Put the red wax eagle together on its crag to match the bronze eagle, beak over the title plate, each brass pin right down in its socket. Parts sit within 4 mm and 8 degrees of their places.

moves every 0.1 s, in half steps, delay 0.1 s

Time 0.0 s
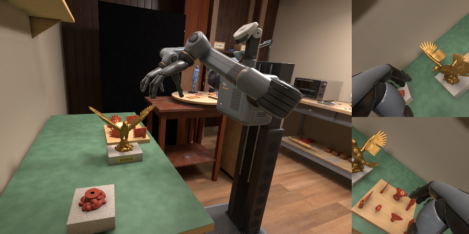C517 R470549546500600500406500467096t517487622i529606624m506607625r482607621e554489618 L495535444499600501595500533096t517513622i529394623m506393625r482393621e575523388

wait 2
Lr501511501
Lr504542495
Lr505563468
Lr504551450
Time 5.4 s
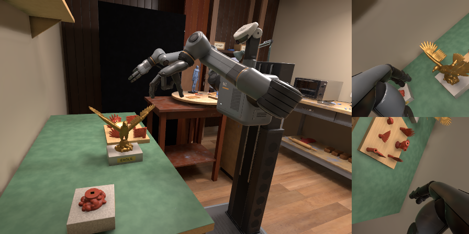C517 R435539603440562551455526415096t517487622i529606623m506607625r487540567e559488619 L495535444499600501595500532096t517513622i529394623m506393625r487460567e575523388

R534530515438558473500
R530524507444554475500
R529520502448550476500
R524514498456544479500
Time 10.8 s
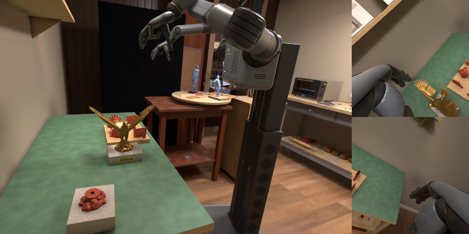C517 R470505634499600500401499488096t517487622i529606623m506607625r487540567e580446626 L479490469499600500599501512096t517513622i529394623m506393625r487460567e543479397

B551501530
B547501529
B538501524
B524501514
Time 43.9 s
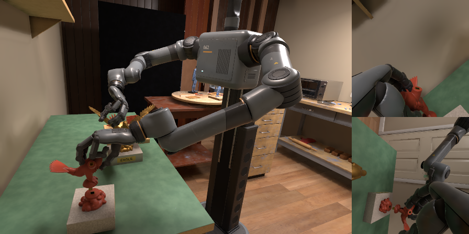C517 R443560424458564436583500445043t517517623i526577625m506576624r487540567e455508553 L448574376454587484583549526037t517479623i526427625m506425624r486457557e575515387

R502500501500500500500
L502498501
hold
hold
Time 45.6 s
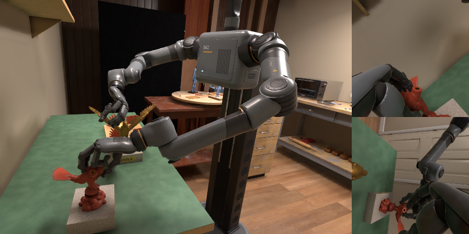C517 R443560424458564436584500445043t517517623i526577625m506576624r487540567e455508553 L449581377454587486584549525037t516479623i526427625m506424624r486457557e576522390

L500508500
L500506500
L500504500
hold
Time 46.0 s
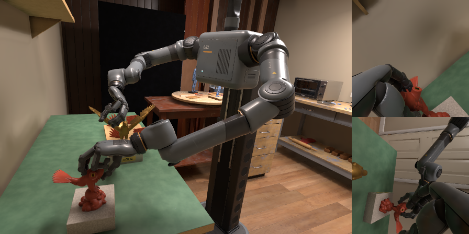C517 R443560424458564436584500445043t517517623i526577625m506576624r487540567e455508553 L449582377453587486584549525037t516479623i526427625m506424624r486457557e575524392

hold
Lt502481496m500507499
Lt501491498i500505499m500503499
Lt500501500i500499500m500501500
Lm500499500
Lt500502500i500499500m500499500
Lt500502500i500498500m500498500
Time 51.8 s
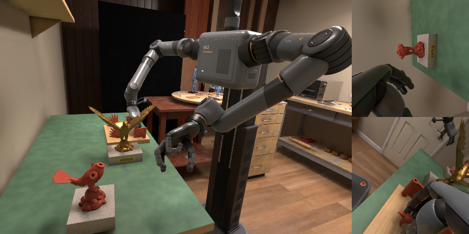C517 R451606524500600498539498408015t517529624i525560625m506562625r487540567e471489592 L507574376502564423600500503058t517490623i527416625m506416625r487460567e595490380

Rt501516495i499492496m500491496r500500497
Rt501517494i499491496m500491496
Rt501513496i499492497m500493497r500500497
Rt502514495m500492496r500500497
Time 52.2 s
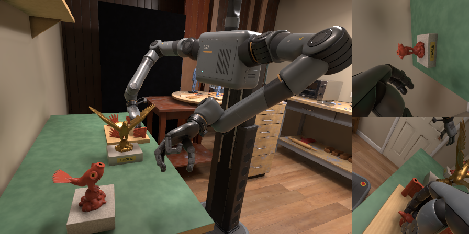C517 R451606524500600498539498408012t517531623i525560624m506561624r487540564e471489592 L507574376502564423600500503058t517490623i527416625m506416625r487460567e595490380

Rt502516495i499490497m500491496r500500497
Rt502514496i499492498m500492497r500500497
Rt502517494i499490496m500490496r500500497
R500488503t502518494i499489496
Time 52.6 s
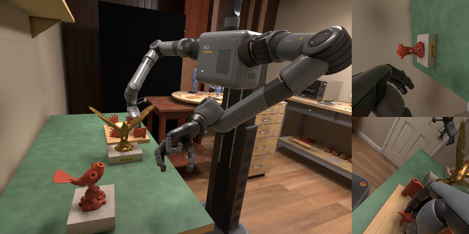C517 R451606524500600498539498408012t517531623i525560625m506561624r487540561e471489592 L507574376502564423600500503058t517490623i527416625m506416625r487460567e595490380

R500472503r500501498
R500458503
R500446503
R502428501t502515495i499492497m500492496r500501499
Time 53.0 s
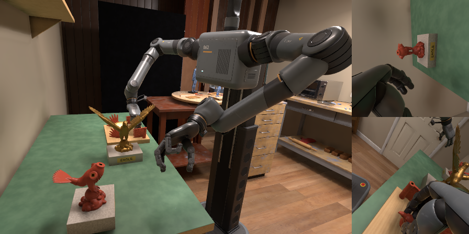C517 R451601525500600498539499408012t517531623i525559624m506561624r487541558e472485593 L506574376502564423600500503058t517490623i527416625m506416625r487460567e595490380

R502412501t502513496i499493498m500493497
R502400501498500499500r500501499
R502394497t502516495i499492497m500492496r500501499
R502394487t502518494i499490496m500491496
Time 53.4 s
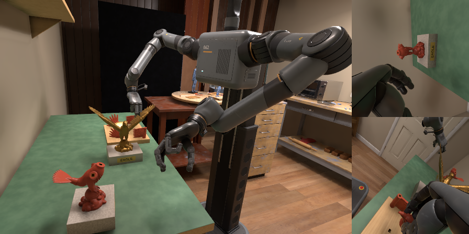C517 R451582526499600498539498408012t517531623i525560625m506561624r487542557e477470595 L506574377502564423600500503058t517490623i527416625m506416625r487460567e595490380

R503400472500500500500t502519494
R507414448499502502500
R507432425498502503500t503519494
R507458408498502506500t503516495i499492497m500492496
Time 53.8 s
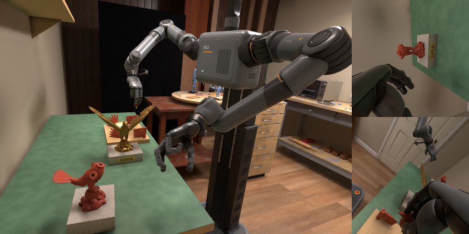C517 R452560519498600498539499408012t516531623i525559624m506560624r486543556e484457595 L507573377502564423600500503058t517490623i527416625m506416625r487460567e595490380

R509480399498502506500t503514496i499493498m500493497 L500500500
R510494394496502505500
R508502393495502506500t502516495i499491497m500492497
R508504393497502508500t502518494i499490496m500491496e443590472
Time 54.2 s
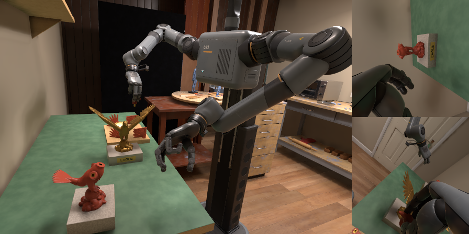C517 R454554498494600497537499407012t517531623i525560625m506560624r486543556e477466593 L507573376502564423600500503058t517490623i527416625m506416625r487460567e595490380

R509502392497502508500t502519494e442590454
R509502389496502509500
R509504392496502509500
R511504393497502508500
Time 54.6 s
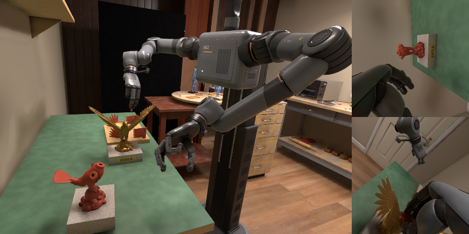C517 R455554474489599495536499407012t517531623i525559624m506560624r486543556e464486584 L507573377502564423600500503058t517490623i527416625m506416625r487460567e595490380

R511504393497502508500
R509504392496502509500
R509504392496502509500
R509504392497502508500
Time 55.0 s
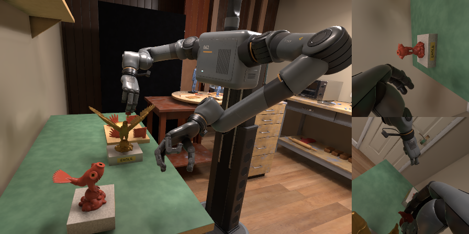C517 R457555450484598493534499406012t517531623i525559624m506560624r486543556e456502565 L507573377502564423600500503058t517490623i527416625m506416625r487460567e595490380

R511504393497502508500
R510504394497502508500
R510504394498502509500e503512397
R509506392497502510500e509504396
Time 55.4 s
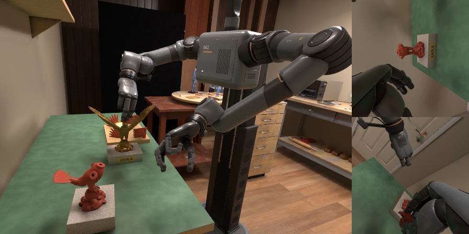C517 R459555427479597492533499405012t517531623i525559624m506561624r486543556e454510542 L507574376502564423600500503058t517490623i527416625m506416625r487460567e595490380

R509504392496502509500e517506398
R511504393497502508500
R510504394497502508500
R508504400497500508500
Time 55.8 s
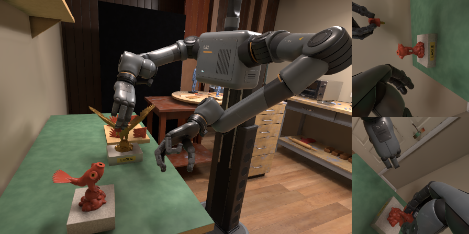C517 R461555403473596491531499405012t517531623i525559624m506561624r486543556e457510519 L507574377502564423600500503058t517490623i527416625m506416625r487460567e595490380

R506506409497500508500
R501516426497502508500
R495528444
R491532468498500503500
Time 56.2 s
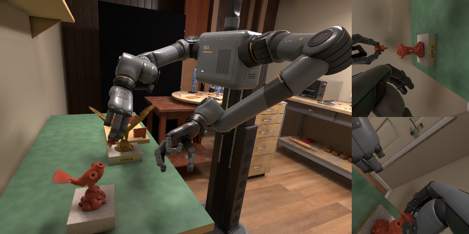C517 R463557383469595490529499404012t517531623i525559624m506561624r486543556e466509500 L507574376502564423600500503058t517490623i527416625m506416625r487460567e595490380

R490528487
R491518498t503515495i499492497
Rt503512496i499493498m500493497
R502502501
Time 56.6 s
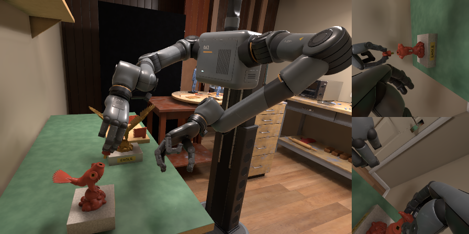C517 R461562378468594489529499404012t517531623i525559624m506560624r486543556e471510495 L507574376502564423600500503058t517490623i527416625m506416625r487460567e595490380

Rt502513496
hold
hold
R497502500
